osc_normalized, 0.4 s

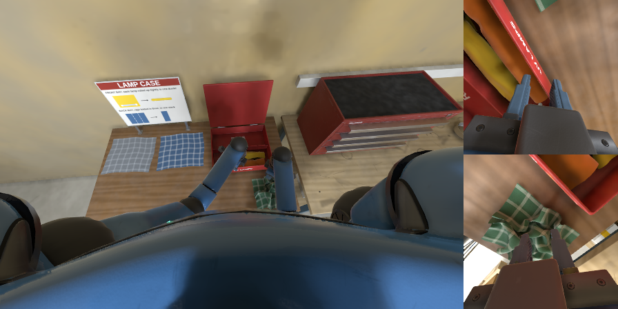R 357 -241 127, -1 0 -100, 78 -62 0, 32. L 424 -70 127, 0 1 -100, -78 63 0, 32. Base. Head -6 63. Camera 93 -7 919, 45 -5 -89, -10 -99 0

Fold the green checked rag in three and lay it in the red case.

[-0.327, 0.069, -0.041, 0.000, -0.006, -0.445, 0.38, -0.162, -0.219, -0.043, 0.004, 0.000, -0.442, 0.34, 0.000, 0.000, 0.000, 0.000, 0.000]
